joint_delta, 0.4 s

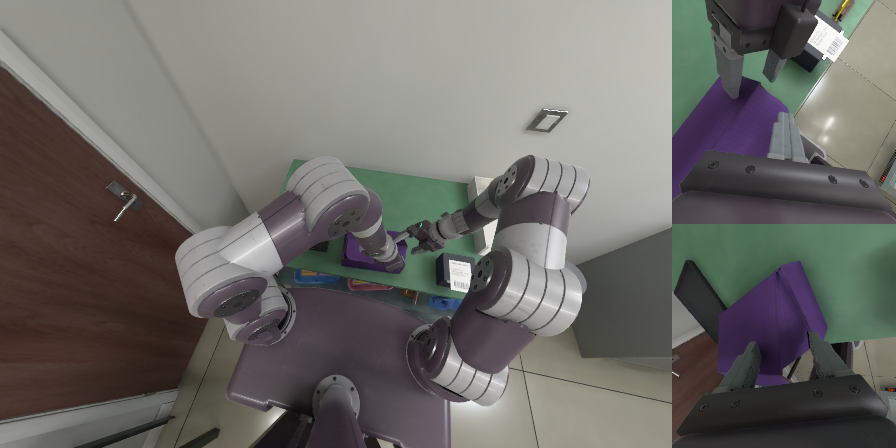R joints 11 33 33 99 -124 -36 -49, 409 -148 992, 1 49 -87, -24 -84 -48, 68. L joints -45 5 57 99 143 14 22, 324 -117 1034, 25 -45 -86, -88 -48 0, 0. Torso joints 848. Base. Camera 9 14 1708, 51 12 -85, 23 -97 0

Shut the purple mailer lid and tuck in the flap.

R494531488471490496517499 L508519501484493508499500 B500500500
